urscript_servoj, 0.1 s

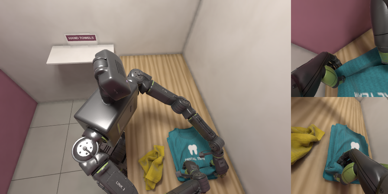R joints 80 18 -97 65 107 -63 -61, 524 -44 81, 4 -20 -98, -19 96 -21, 32, tips 15 23 124, 21 70 125, 4 70 125, -12 69 121, -28 70 109. L joints 68 9 -69 40 71 -44 -22, 690 48 83, 12 4 -99, -70 71 -5, 32, tips 15 -23 124, 21 -70 125, 4 -70 125, -13 -70 122, -28 -70 109. Torso joints 465. Base. Camera 279 -259 1020, -18 54 -82, 91 41 7
servoj([1.3887, 0.3183, -1.6893, 1.1364, 1.8720, -1.0987, -1.0676]) # right
rq_move(171) # right
set_thumb([0.015, 0.023, 0.124]) # right
set_index([0.021, 0.070, 0.125]) # right
set_middle([0.004, 0.070, 0.125]) # right
set_ring([-0.012, 0.069, 0.121]) # right
set_little([-0.028, 0.070, 0.109]) # right
servoj([1.1938, 0.1544, -1.2070, 0.7045, 1.2398, -0.7737, -0.3899]) # left
rq_move(171) # left
set_thumb([0.015, -0.023, 0.124]) # left
set_index([0.021, -0.070, 0.125]) # left
set_middle([0.004, -0.070, 0.125]) # left
set_ring([-0.013, -0.070, 0.122]) # left
set_little([-0.028, -0.070, 0.109]) # left
set_torso([0.465])
set_base([0.000, 0.000, 0.0000])

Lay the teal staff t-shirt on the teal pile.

rq_move(166) # right
set_thumb([0.015, 0.021, 0.124]) # right
set_index([0.021, 0.073, 0.125]) # right
set_middle([0.004, 0.073, 0.125]) # right
set_ring([-0.013, 0.074, 0.121]) # right
set_little([-0.027, 0.075, 0.109]) # right
servoj([1.1936, 0.1548, -1.2070, 0.7055, 1.2394, -0.7738, -0.3889]) # left
rq_move(165) # left
set_thumb([0.015, -0.021, 0.124]) # left
set_index([0.021, -0.073, 0.125]) # left
set_middle([0.004, -0.073, 0.125]) # left
set_ring([-0.013, -0.073, 0.122]) # left
set_little([-0.027, -0.075, 0.109]) # left
set_base([0.000, 0.000, -0.0003])
